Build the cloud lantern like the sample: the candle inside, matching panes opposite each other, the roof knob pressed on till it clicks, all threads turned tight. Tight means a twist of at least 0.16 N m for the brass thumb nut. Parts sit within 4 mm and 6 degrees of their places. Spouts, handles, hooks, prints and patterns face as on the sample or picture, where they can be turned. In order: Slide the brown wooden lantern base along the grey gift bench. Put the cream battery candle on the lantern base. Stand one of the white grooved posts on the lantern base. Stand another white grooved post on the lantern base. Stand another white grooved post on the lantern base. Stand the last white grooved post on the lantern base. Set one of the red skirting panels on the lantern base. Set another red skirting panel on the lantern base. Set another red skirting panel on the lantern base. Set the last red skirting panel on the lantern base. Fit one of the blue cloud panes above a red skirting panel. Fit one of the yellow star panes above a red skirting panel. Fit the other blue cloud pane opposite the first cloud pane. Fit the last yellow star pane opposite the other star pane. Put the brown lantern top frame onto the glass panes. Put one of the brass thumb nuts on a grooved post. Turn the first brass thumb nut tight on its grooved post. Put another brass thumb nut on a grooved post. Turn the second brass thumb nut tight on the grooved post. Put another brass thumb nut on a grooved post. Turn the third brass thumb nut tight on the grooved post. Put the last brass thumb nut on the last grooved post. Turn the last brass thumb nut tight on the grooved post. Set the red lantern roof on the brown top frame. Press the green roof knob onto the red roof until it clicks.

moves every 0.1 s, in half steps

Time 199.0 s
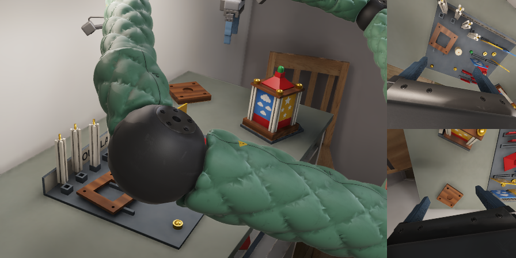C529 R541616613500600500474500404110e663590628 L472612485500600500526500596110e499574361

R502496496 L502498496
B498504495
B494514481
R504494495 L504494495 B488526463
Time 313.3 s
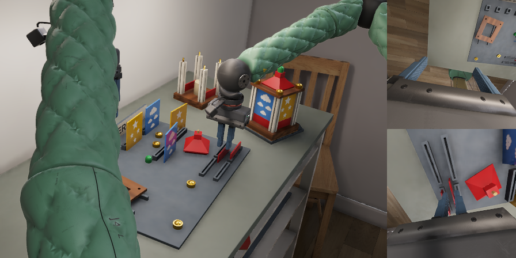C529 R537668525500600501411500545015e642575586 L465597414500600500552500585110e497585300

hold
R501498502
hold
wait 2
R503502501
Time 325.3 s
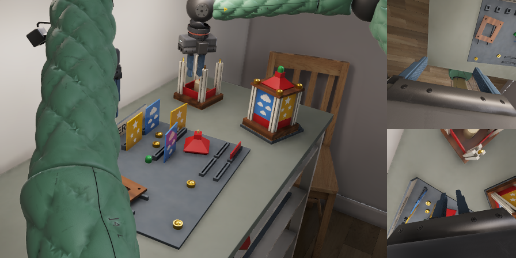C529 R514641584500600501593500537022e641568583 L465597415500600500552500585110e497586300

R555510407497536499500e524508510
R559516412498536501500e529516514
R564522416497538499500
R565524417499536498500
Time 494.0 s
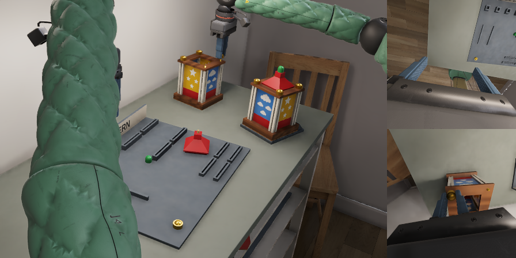C529 R536638629500600500452500412021e658598596 L466597415500600500552500585110e497585300

R502514499
R502508496
R502502496
hold
hold
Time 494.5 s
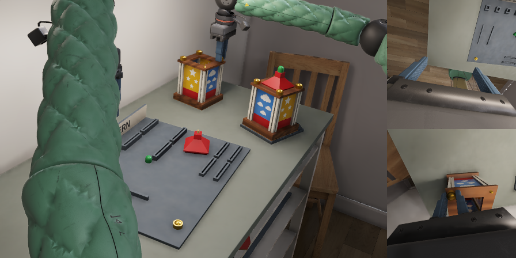C529 R536641629500600500452500412021e659600596 L466597415500600500552500585110e497585300

R502496499500544500500
R502496499500590500500e481496496
R501496497500606500500
R501496497500608500500
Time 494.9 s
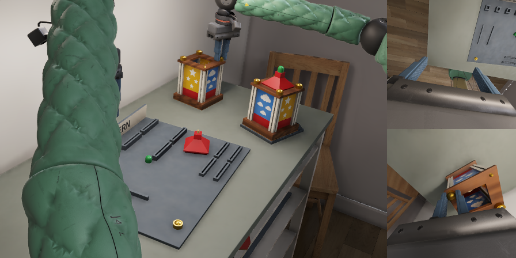C529 R536641629500600500414500449021e659599596 L466597415500600500552500585110e497586300

R502496499498608501500e483496497
R502496499498608501500
R502496499498608501500
R501496497500610500500
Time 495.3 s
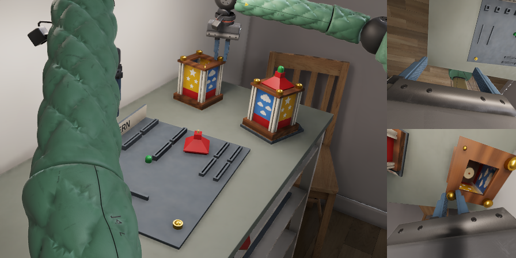C529 R536641629500600500404500527021e658597595 L466597415500600500552500585110e497586300

R501496497501610502500e483494497
R501496497501606502500
R503496498499606503500
R502496499499606503500
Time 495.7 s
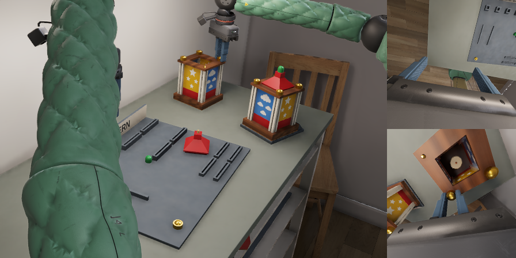C529 R536641629500600500455500589021e659596595 L466597415500600500552500585110e497586300

R502496499501608502500e483494497
R501496497500608500500
R501496497500610500500
R501498497500606500500e485494496
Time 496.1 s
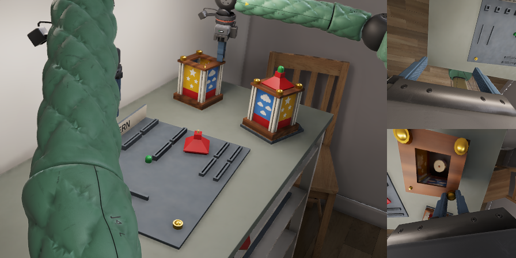C529 R536641629500600500534500594021e659595595 L466597415500600500552500585110e497586300

R501498497501606502500
R503496498501608502500
R502498499500608500500
R502498499500608500500e481494496
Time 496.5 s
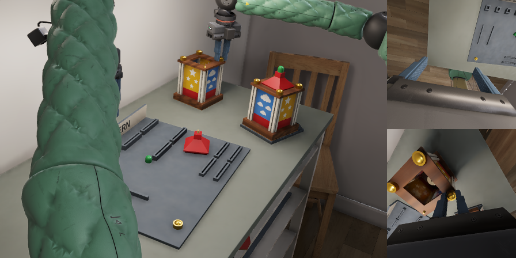C529 R536641629500600500592500540021e659593595 L466597415500600500552500585110e497585300

R501498497500608500500
R501498497501608502500
R501498497500608500500e478494496
R502498499498608501500
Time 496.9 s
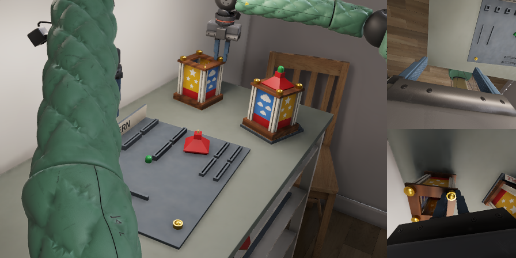C529 R536641628500600500592500460021e659591594 L466597415500600500552500585110e497585300

R502498499500608500500
R502498499500606500500e478492496
R501498497500606500500
R502498499501600502500
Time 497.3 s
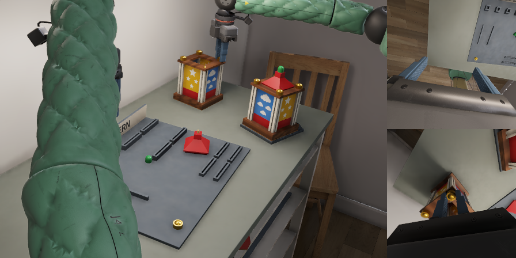C529 R536641628500600500535500406021e659589594 L466597415500600500552500585110e497585300

R502498499501564502500
R502498499498524501500
hold
hold
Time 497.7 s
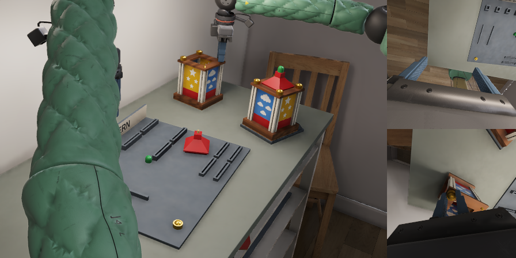C529 R536641629500600500506500400021e659588593 L466597415500600500552500585110e497585300

R501498497500454500512
R501498497500408500500e480508499
R502498499500392500500
R502494499501390502500
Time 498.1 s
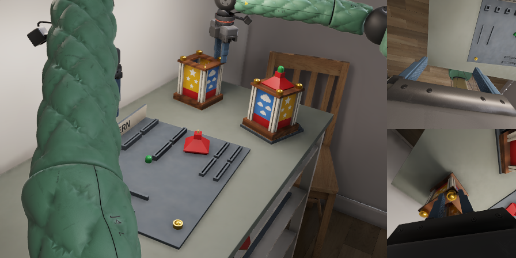C529 R536641629500600500557500418033e659589594 L466597415500600500552500585110e497585300

R503496498500392500500
R503496498500392500500e478510500
R501496497500392500500
R501494497500390500500
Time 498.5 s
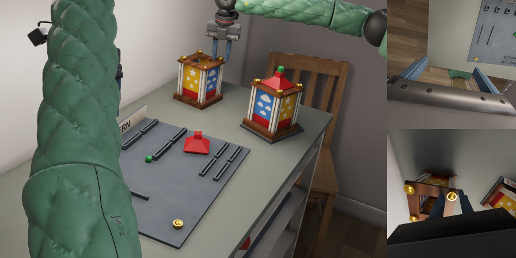C529 R536641628500600500599500486033e659591594 L466597415500600500552500585110e497585300

R502496499500392500500
R502498499500394500500e483512500
R502498499501392502500
R503496498501392502500
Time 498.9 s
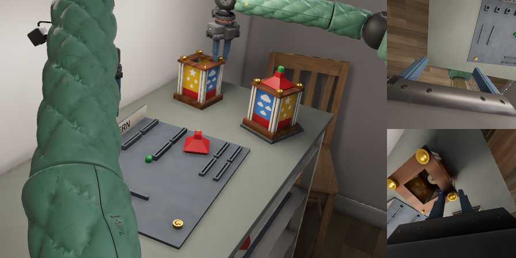C529 R536641629500600500578500563033e659594595 L466597415500600500552500585110e497585300

R503496498500392500500e480508499
R501496497500394500500
R501496497500390500500
R501498497500390500500e480508499
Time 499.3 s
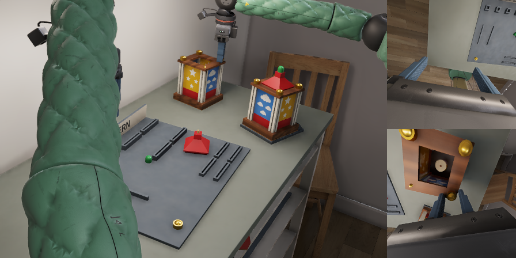C529 R536641628500600500507500600033e659595595 L466597415500600500552500585110e497586300

R501496497500390500500
R502494499500390500500
R502496499500394500500
R502498499500390500500e480508499
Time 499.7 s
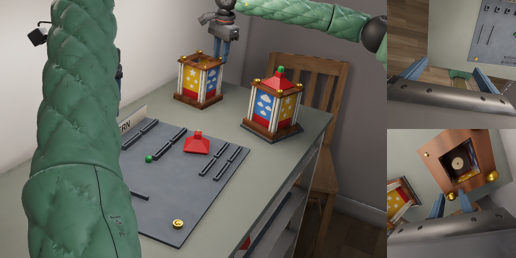C529 R536641629500600500424500565033e659597595 L466597415500600500552500585110e497585300

R503498498500390500500
R502496496500394500500
R501496497500394500500
R502496499500392500500e482506498
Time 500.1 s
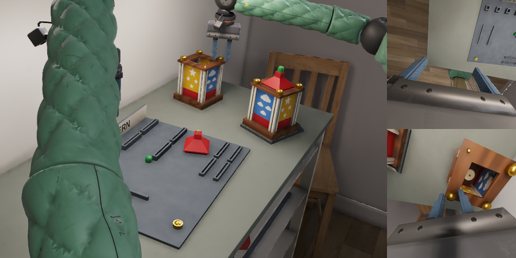C529 R536641628500600500401500490033e659598596 L466597415500600500552500585110e497585300

R502496499500392500500
R502496499500390500500
R501496497500392500500e483504497
R502498499500398500500
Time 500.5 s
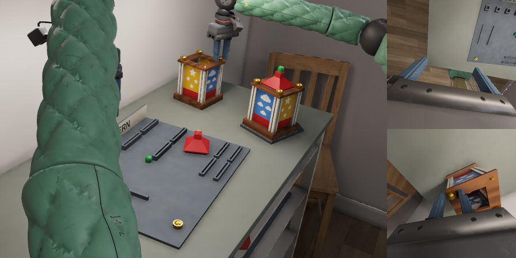C529 R536641628500600500433500426033e659599596 L466597415500600500552500585110e497585300

R501496497501438502500
R502498499500478500500
R502496499500496500500
hold
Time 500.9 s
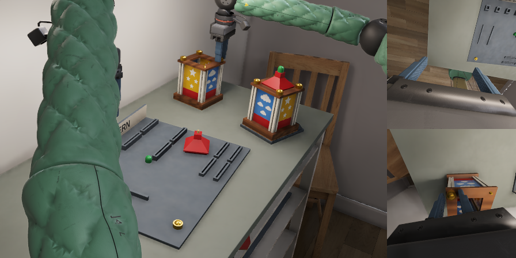C529 R536641629500600500456500410033e658599596 L466597415500600500552500585110e497585300

R503496498500508500484
R503496498500546500500
R501496497500586500500
R501496497500606500500e481496496
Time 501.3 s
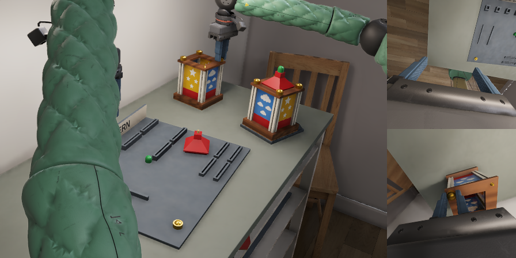C529 R536641629500600500428500430021e659599596 L466597415500600500552500585110e497585300

R502496499500608500500
R502496499500610500495
R502496499500608500500
R502496496500608500500e483494497
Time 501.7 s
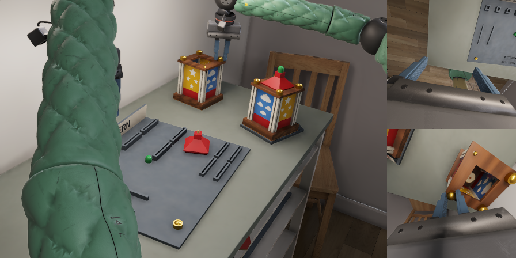C529 R536641629500600500400500505021e658598596 L466597415500600500552500585110e497586300

R502496496500608500500
R503496498500608500500
R502498499500608500500e481496496
R501498497500608500500
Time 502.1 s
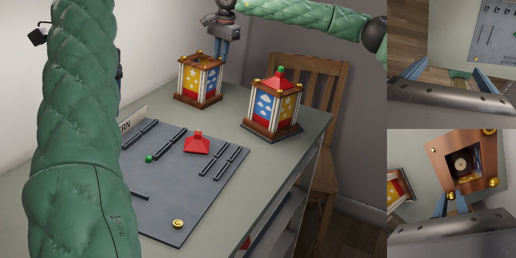C529 R536641629500600500436500577021e659596595 L466597415500600500552500585110e497585300

R502498496500608500500
R502498496500608500500
R502498499498608501500e481494496
R501498497498610501500
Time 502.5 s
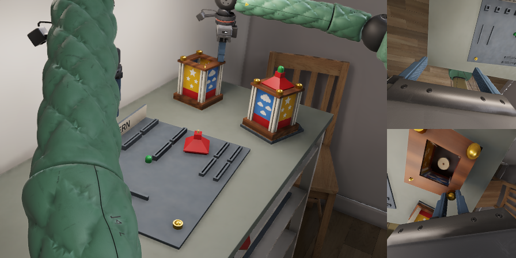C529 R536641629500600500512500599021e659595595 L466597415500600500552500585110e497586300

R501498497500608500500
R501498497500606500500
R501498497498608501500e485494496
R502498499499610503500
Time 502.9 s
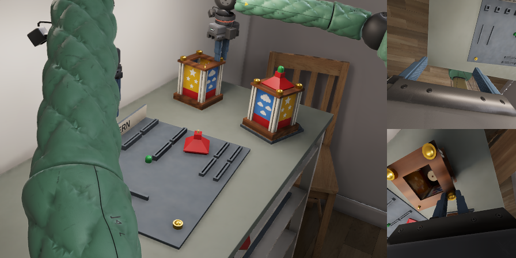C529 R536641628501600500581499559021e659593595 L466597415500600500552500585110e497586300

R502498499501610502500
R502498499500608500500
R501498497500606500500e482494495
R501498497501610502500
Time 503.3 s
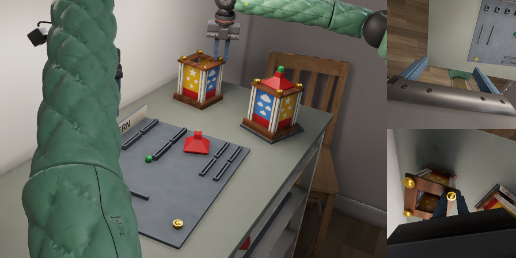C529 R536641628501600500598499482021e659591594 L466597415500600500552500585110e497586300

R502498499501610502500
R502498499499608503500e483492497
R502498499500610500500
R502498499500610500500
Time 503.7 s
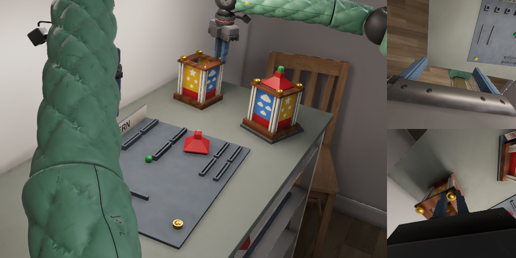C529 R536641628500600500552500415021e659589594 L466597415500600500552500585110e497585300

R502498499500600500500
R502498499500562500500
R502498499500522500500
hold
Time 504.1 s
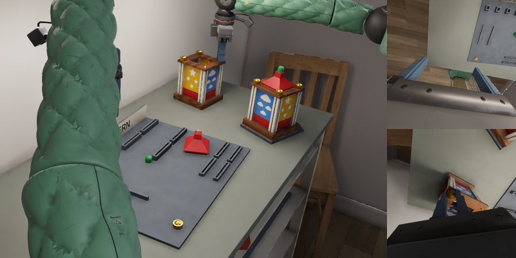C529 R536641628500600500506500400021e659588593 L466597415500600500552500585110e497585300

hold
R501498497500454500512
R501498497500408500500e480508499
R503498498500392500500
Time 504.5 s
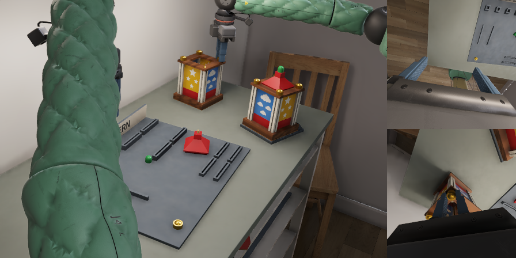C529 R536641628500600500538500407021e659589594 L466597415500600500552500585110e497585300

R503498498500388500500
R502498499500392500500
R502498499500392500500e480508499
R502496499500392500500
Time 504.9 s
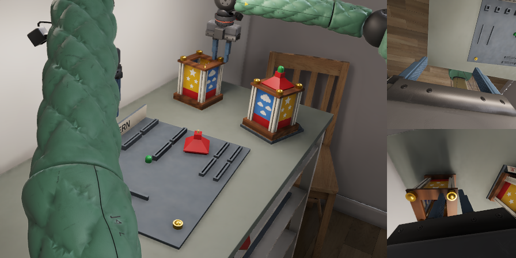C529 R536641629500600500594499466033e659591594 L466597415500600500552500585110e497585300

R502494496501390502500
R503496498501394502500
R502498499500392500500
R501496497500392500500e476508500
